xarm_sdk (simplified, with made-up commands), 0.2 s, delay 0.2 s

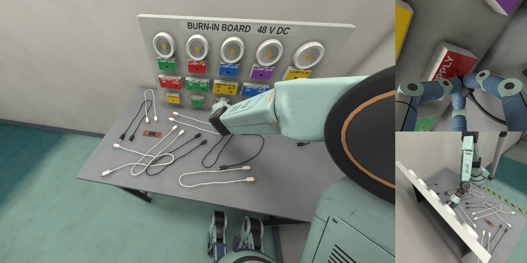R 571 190 863, 83 1 -55, -55 0 -83, 6, tips 0 -8 141, 12 5 143, -12 4 143. Base. Head 10 54. Camera 72 223 1324, 59 10 -80, 17 -99 0
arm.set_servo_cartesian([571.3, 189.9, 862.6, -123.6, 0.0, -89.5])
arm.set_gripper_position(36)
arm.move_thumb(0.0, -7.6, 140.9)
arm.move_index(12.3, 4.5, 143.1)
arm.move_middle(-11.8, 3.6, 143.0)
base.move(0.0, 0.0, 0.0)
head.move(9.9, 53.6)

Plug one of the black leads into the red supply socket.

arm.set_servo_cartesian([586.1, 190.3, 859.3, -123.5, -0.1, -89.5])
arm.set_gripper_position(0)
arm.move_thumb(0.0, -7.0, 141.0)
arm.move_index(-4.1, -0.5, 134.0)
arm.move_middle(4.8, -1.1, 134.0)
base.move(0.1, 0.0, 0.0)
